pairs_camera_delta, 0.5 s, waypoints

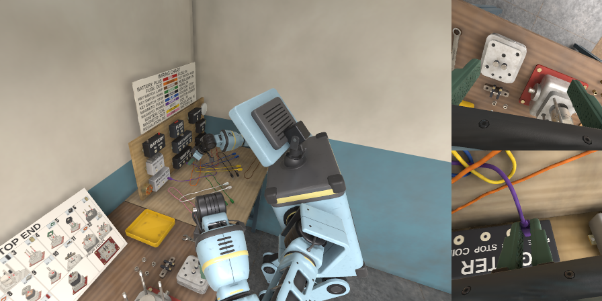R -222 74 1410, -62 61 50, -19 50 -85, 11. L -48 325 698, -4 86 52, -20 50 -84, 110. Base. Camera 870, 4 -85 -52

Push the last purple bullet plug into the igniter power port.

R: position x=+3 y=+6 z=+18 rotation rx=-0.2 ry=+9.0 rz=+5.7 grip=-11 | L: position x=+0 y=+0 z=+1 rotation rx=+0.1 ry=+0.4 rz=+0.1 | base forward=-1 left=+0 turn_left=+0.0
